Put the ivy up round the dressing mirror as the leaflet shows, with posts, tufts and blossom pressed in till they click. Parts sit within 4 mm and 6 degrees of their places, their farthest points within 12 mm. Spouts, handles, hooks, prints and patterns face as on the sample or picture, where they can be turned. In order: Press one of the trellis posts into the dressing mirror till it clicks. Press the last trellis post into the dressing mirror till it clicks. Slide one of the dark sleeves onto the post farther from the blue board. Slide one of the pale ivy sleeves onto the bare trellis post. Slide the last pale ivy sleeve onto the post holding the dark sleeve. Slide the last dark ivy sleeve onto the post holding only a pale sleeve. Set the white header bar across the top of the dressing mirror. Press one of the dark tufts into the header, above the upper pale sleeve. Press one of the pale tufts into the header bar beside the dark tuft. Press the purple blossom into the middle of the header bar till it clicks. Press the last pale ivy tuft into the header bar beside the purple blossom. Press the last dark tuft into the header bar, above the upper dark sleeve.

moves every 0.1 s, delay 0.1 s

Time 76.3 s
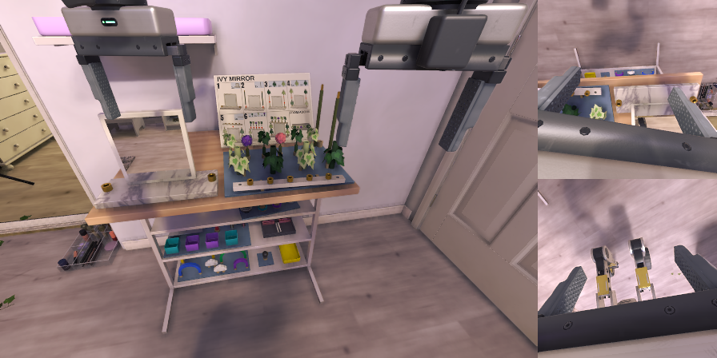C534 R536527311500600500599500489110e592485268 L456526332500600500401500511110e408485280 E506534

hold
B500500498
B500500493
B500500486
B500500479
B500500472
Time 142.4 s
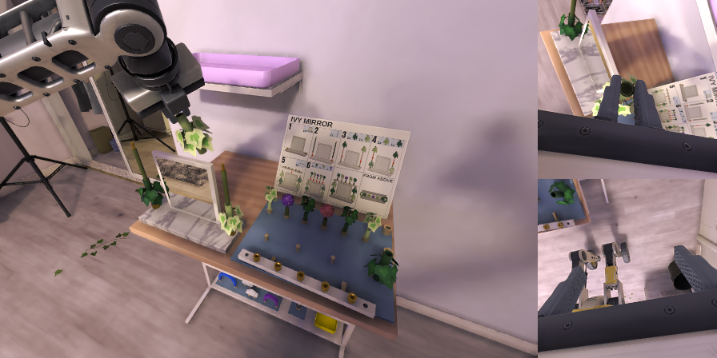C535 R601527282500600500593500464110e618499218 L453535358484572568579469552017e399522305 E521535

L453496526495501507500
L454499528495501508500
L455502529495501508500
L456503529496501508500
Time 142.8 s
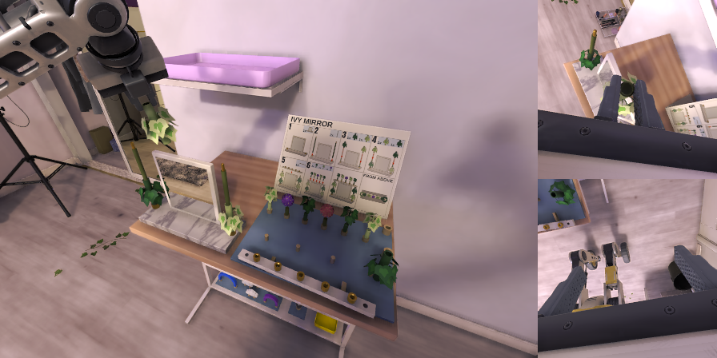C535 R601527282500600500593500464110e618499218 L433534369477575562583482553017e393524299 E521535

L457503530496501508500e499500499
L459503530495501508500e503497503
L465503527496501507500e504497504
L471503523497501506500e504500504
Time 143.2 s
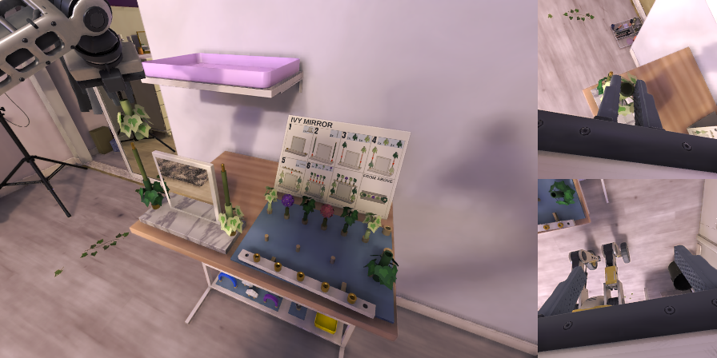C535 R601527282500600500593500464110e619499218 L414535382470577557585495553017e392524299 E521535

L480505516498501504500e504502505
L488507511499501502500e503502504
L494505505
hold
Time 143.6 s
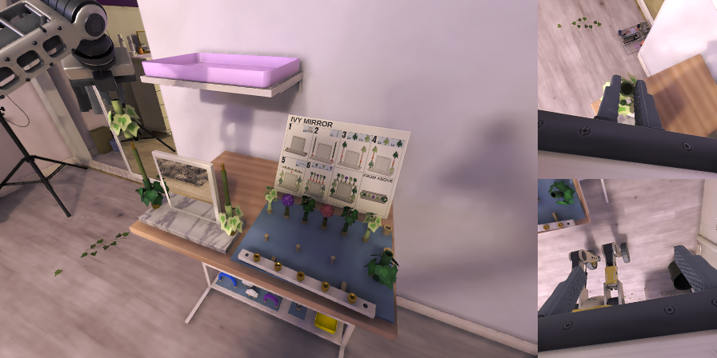C535 R601527282500600500593500464110e618499218 L406538389467577555586500551017e394525300 E521535

hold
L501500500
hold
hold
L501507500
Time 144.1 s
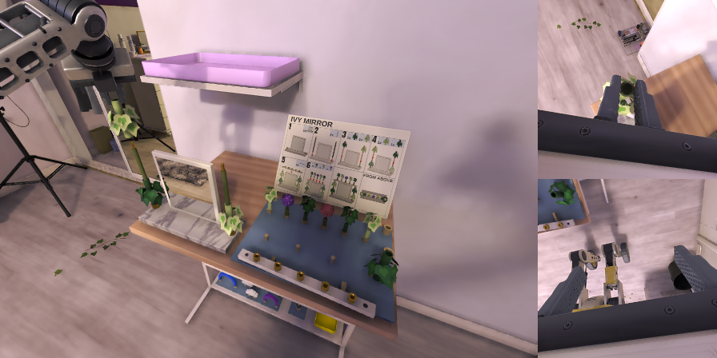C535 R601527282500600500593500464110e618499218 L406538389467577555586500551017e394525300 E521535

L501513500
L500516500
L500516500
L500516500
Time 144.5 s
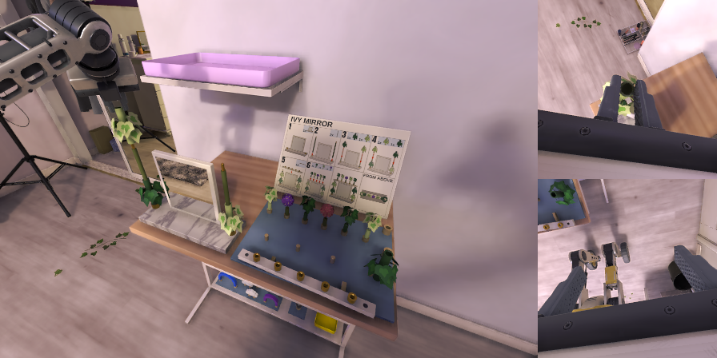C535 R601527282500600500593500464110e618499218 L407543389467577555586500551017e393526299 E521535

L500517500
L500522500
L500527500
L500530500
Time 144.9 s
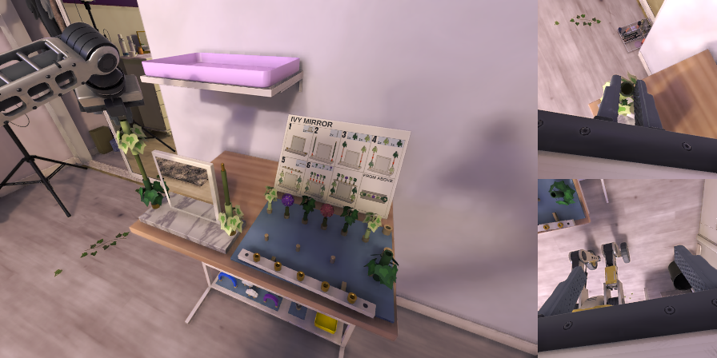C535 R601527282500600500593500464110e618499218 L407552389467577555586500551017e391528298 E521535

L500531500
L500532500
L500531500
L500525500
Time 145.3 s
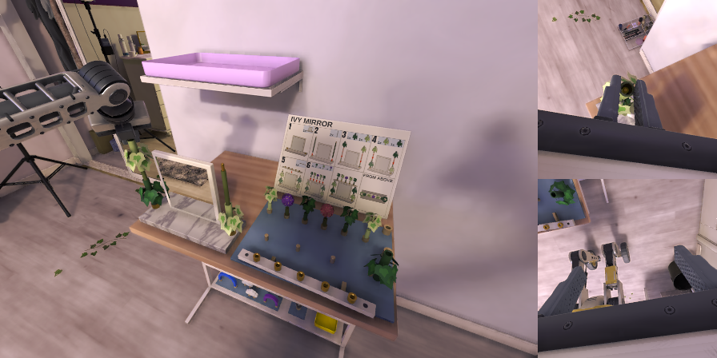C535 R601527282500600500593500464110e618499218 L407565389467577555586500551017e390532296 E521535

L500517500
L500509500
hold
hold
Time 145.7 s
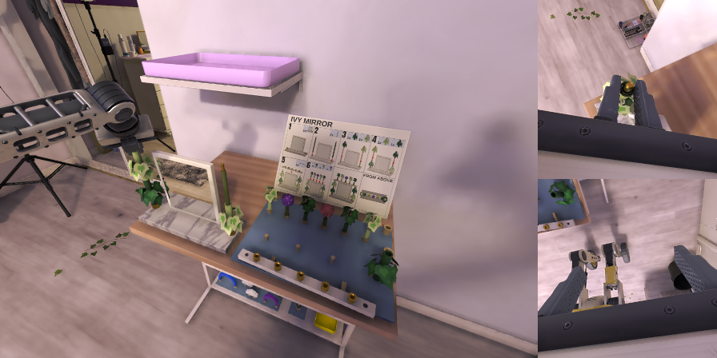C535 R601527282500600500593500464110e618499218 L406572389467576555586500551017e389533296 E521535

L500500500500499500519
hold
hold
hold
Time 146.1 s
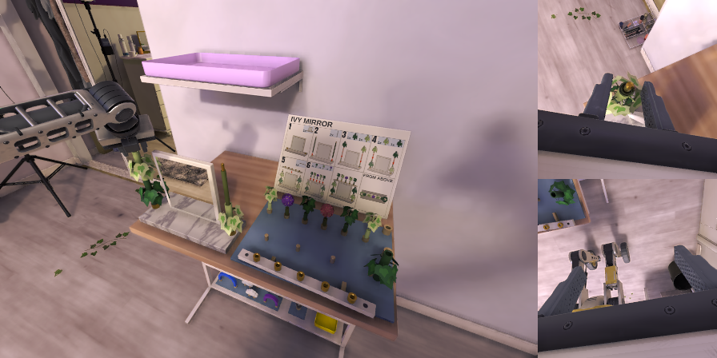C535 R601527282500600500593500464110e618499218 L406572389466576555585500552036e389533296 E521535

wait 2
L504492494
L508484487
L511482483501502500500
L514485481501504500500
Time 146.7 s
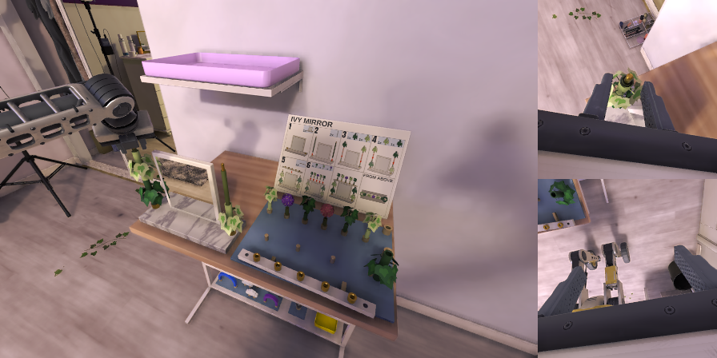C535 R601527282500600500593500464110e618499218 L409568385466576555586500552036e389533295 E521535

L520489475502505500500
L527494469503506501500
L535499467503507501500
L540503468503508500500
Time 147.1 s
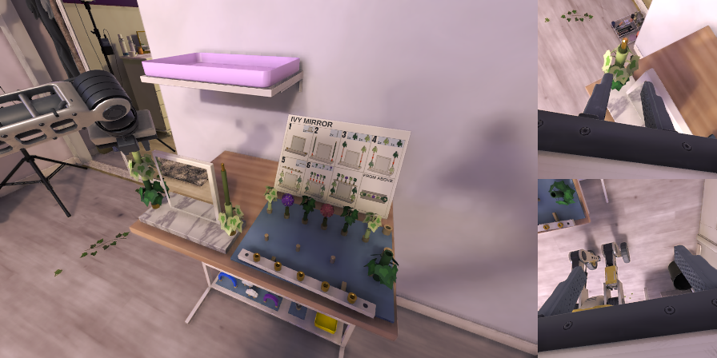C535 R601527282500600500593500464110e618499218 L419563373470574561590499544036e385532290 E521535

L544507472503508500500
L547509475503508500500
L549511477503509500500e511499517
L550512479504509500500e514499522
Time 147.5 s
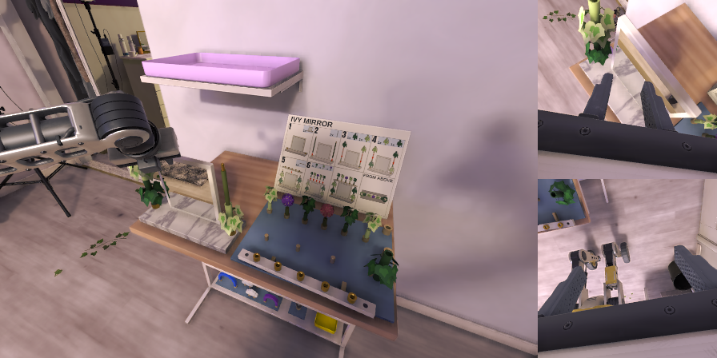C535 R601527282500600500593500464110e618499218 L438566361478570568594497533036e386533290 E521535

L550512480504508500500e519501527
L551512481503508500500
L551512482503508500500
L550512482503509500500
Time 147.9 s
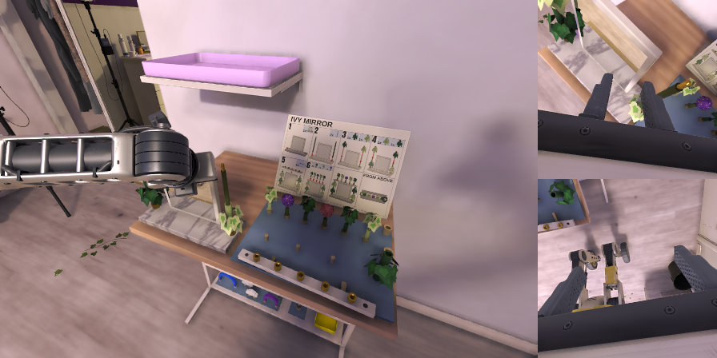C535 R601527282500600500593500464110e618499218 L460571353487566574598496521036e394533301 E521535

L550512483504509500500
L551512483504508500500
L552512483503508500500
L551511483503508500500e550509522
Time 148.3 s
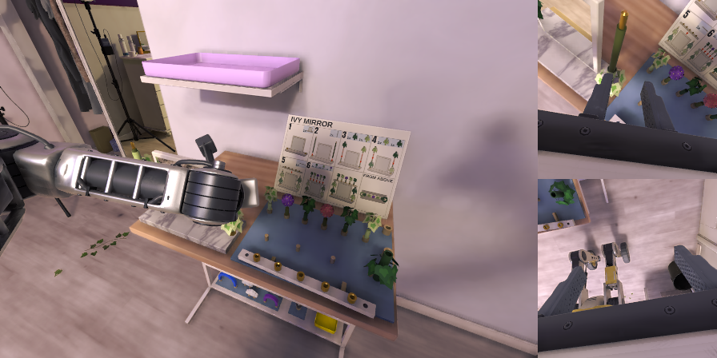C535 R601527282500600500593500464110e618499218 L482577345496562578600496508036e411538314 E521535

L551511483504509500500
L552511484504509500500
L552511484504508501500
L552510484504508501500
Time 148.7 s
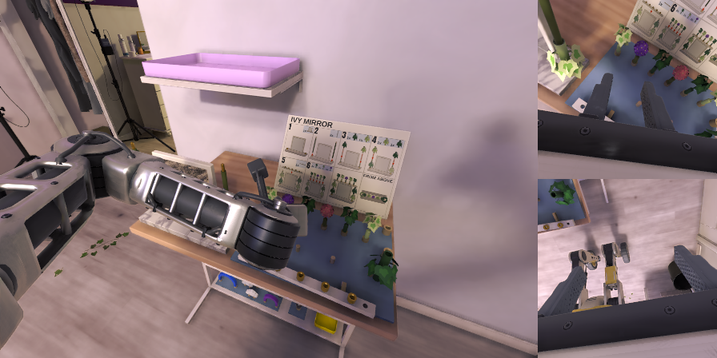C535 R601527282500600500593500464110e618499218 L505582338506557582600496495036e433543322 E521535

L552510484504509500500
L552510484503509500500
L551511483503509500500
L551510482504509500500
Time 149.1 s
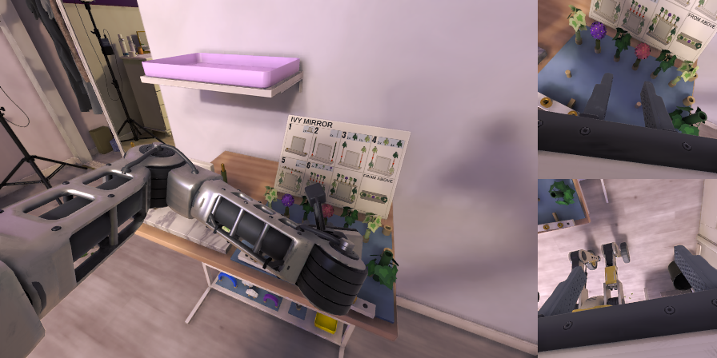C535 R601527282500600500593500464110e618499218 L528586331516553583598498483036e455548323 E521535

L551510482504509500500
L551510482503508500500
L546509483503508500500
L540509485503507500500
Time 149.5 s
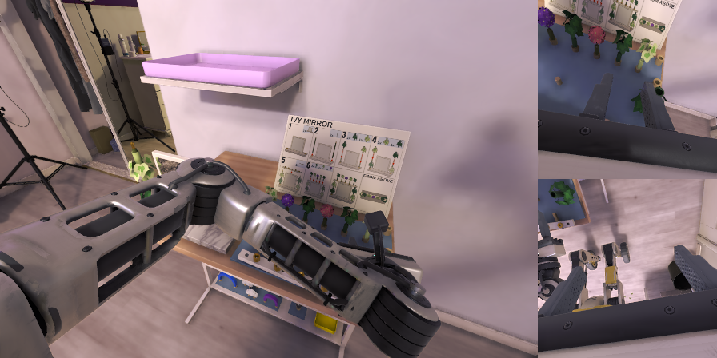C535 R601527282500600500593500464110e618499218 L550591323526548584596499471036e474551318 E521535

L531510492502505500500
L522510499501504500500
L511506502
L503502501
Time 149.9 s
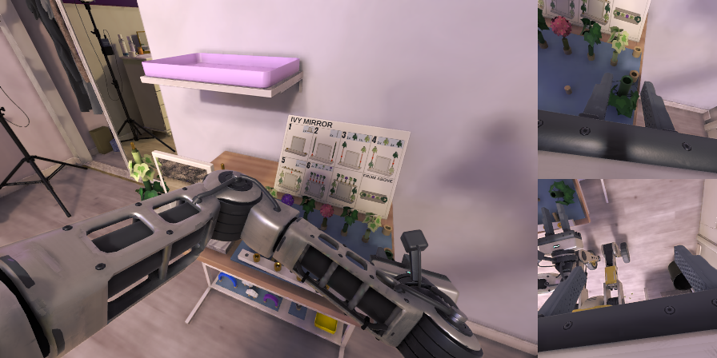C535 R601527282500600500593500464110e618499218 L562595321531546583593500464036e484553312 E521535

hold
hold
L502506506
L505512512
L505514515e500501500
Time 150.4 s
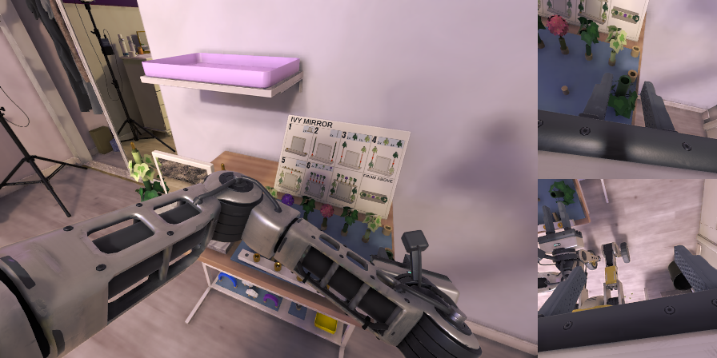C535 R601527282500600500593500464110e618499218 L563596322532546583593500464036e485554312 E521535

L505513513501501499500
L505510511
L504508509500500500500
L502505505
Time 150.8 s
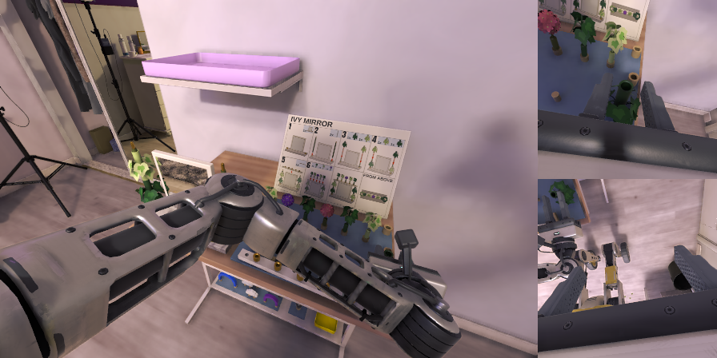C535 R601527282500600500593500464110e618499218 L565601327533545583593500464036e485555312 E521535

hold
hold
hold
L500499500500500500479
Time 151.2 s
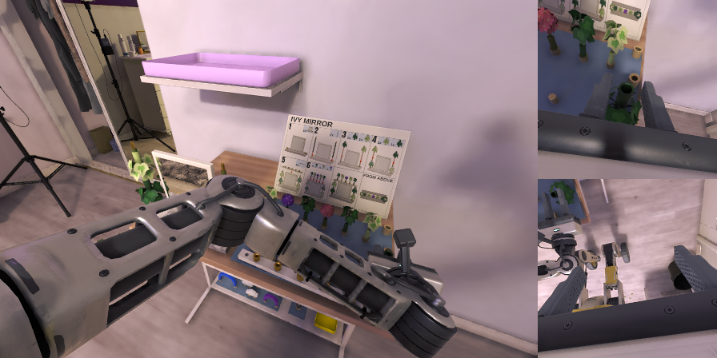C535 R601527282500600500593500464110e618499218 L565602329533545583593500464036e485555311 E521535

hold
L500500500
hold
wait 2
L500492500
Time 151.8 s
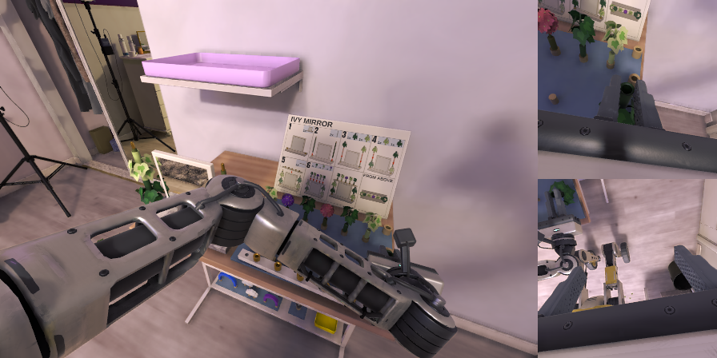C535 R601527282500600500593500464110e618499218 L565602329533545583593500464018e485555311 E521535

L500484500
L498479501
L495477503500501500500
L487474506
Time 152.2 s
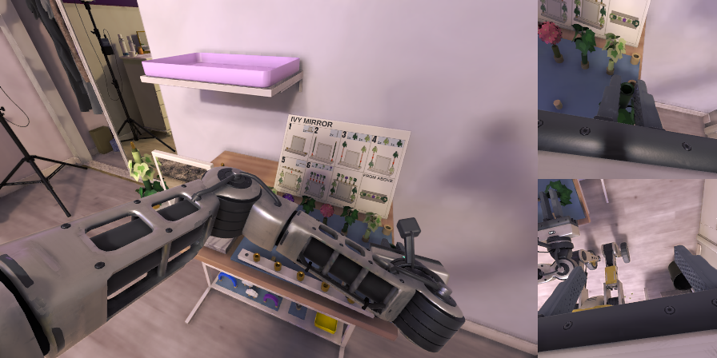C535 R601527282500600500593500464110e618499218 L565595329533545583593500463018e484552313 E521535

L479471510500502500500
L472466513500503500500
L468462515500503500500
L465462516500503500500
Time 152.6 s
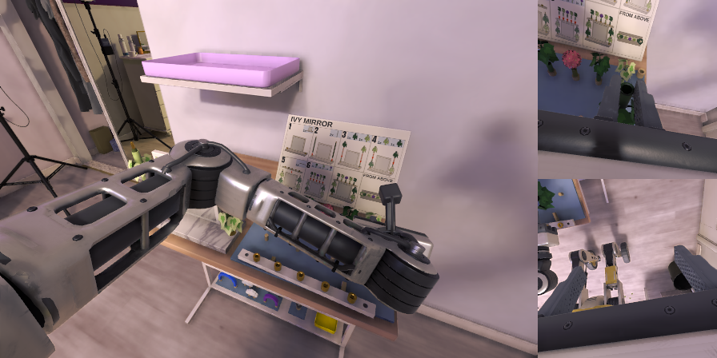C535 R601527282500600500593500464110e618499218 L555582333536545582592500460018e474544319 E521535

L464463516500503500500
L462464517500503500500
L461465518500503500500
L460468519500502500500
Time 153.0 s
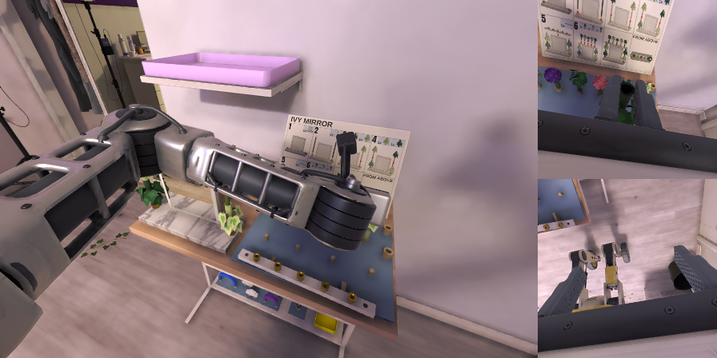C535 R601527282500600500593500464110e618499218 L539565340540545580589500455018e453534325 E521535

L459470519500502500500
L457473520500503500500e441485488
L455476521500503500500e440486482
L455477521500503500500
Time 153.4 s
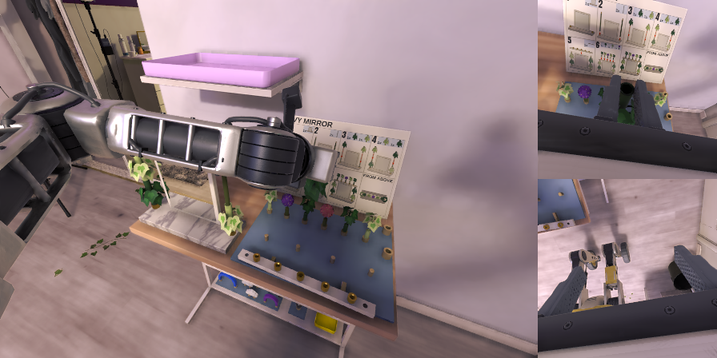C535 R601527282500600500593500464110e618499218 L520553349544545578587499451018e429527322 E521535

L455478520500503500500
L453479517500503500500
L451480515500503500500
L450482512500503500500
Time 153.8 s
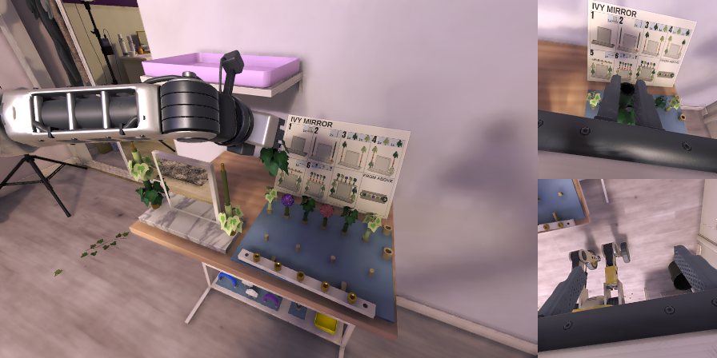C535 R601527282500600500593500464110e618499218 L500544357547545576585499447018e405524310 E521535

L451484509500503500500
L457489506500502500500
L464492505500502500500
L474498504
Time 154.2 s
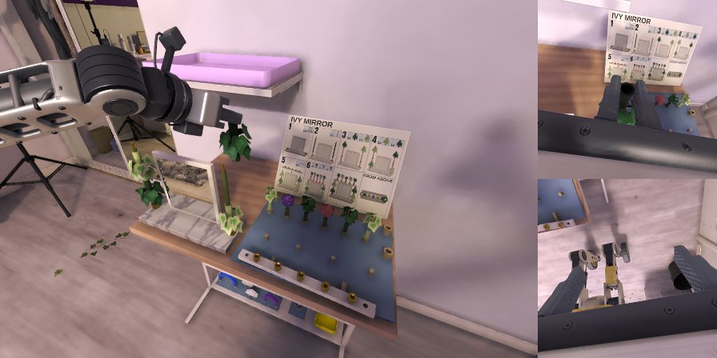C535 R601527282500600500593500464110e618499218 L480537360550545574583499444018e389527294 E521535

L482502502
L491503501
hold
hold
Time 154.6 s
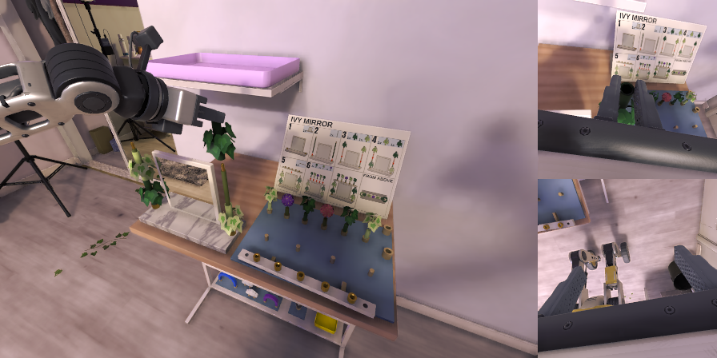C535 R601527282500600500593500464110e618499218 L474538361551545573582499443018e384529287 E521535

hold
L501506500500501500500
L501511499
L500514499
L500515500
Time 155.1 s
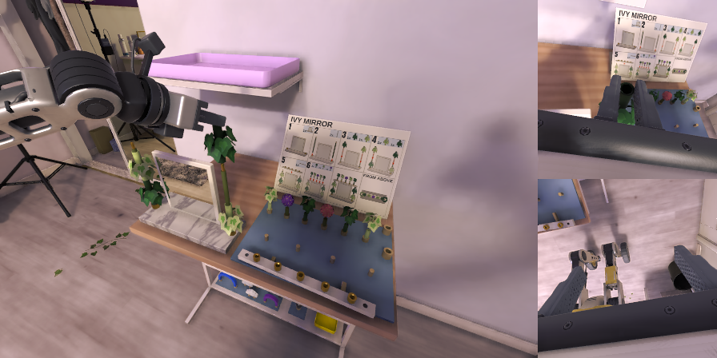C535 R601527282500600500593500464110e618499218 L474540361552545573582499442018e384530287 E521535

L500516500
L500517500
L500522500
L500528500
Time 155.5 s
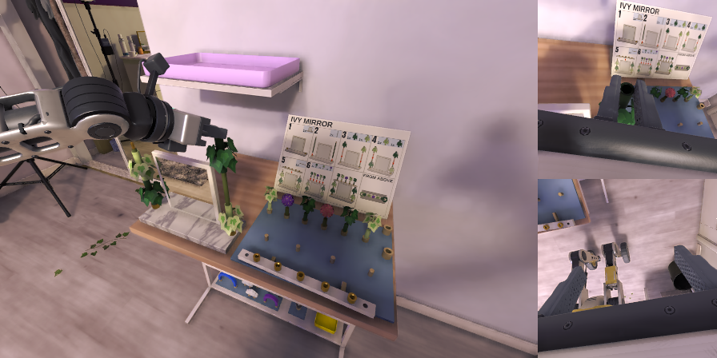C535 R601527282500600500593500464110e618499218 L474547361552545573582499443018e383531286 E521535

L500530500
L500531500
L500532500
L500531500
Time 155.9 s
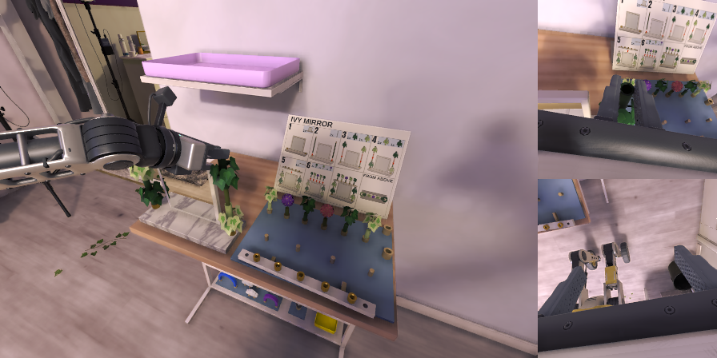C535 R601527282500600500593500464110e618499218 L474560361552545573582499443018e383533285 E521535

L500525499
L500517500
L500509500
hold
